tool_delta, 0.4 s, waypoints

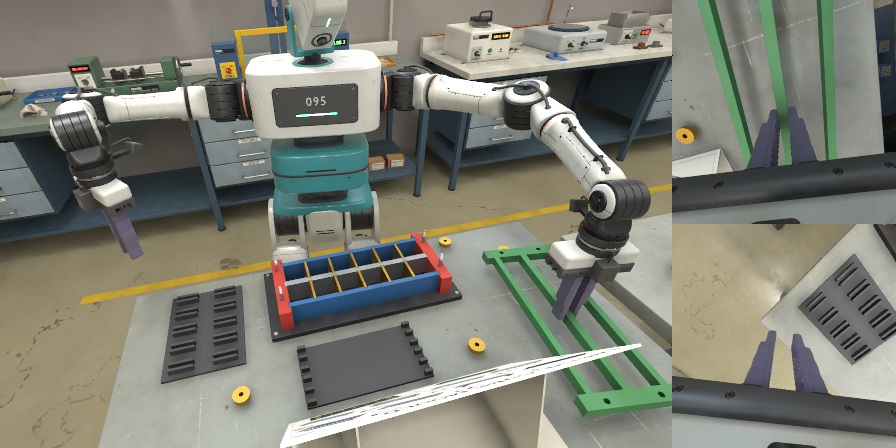R -452 482 600, 0 100 -1, 78 0 -63, 23. L 426 586 489, 0 100 0, 100 0 10, 14. Base. Camera 1464, -3 59 81, 100 4 0

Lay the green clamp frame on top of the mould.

R500500500 L504497334500500501487 B500500500
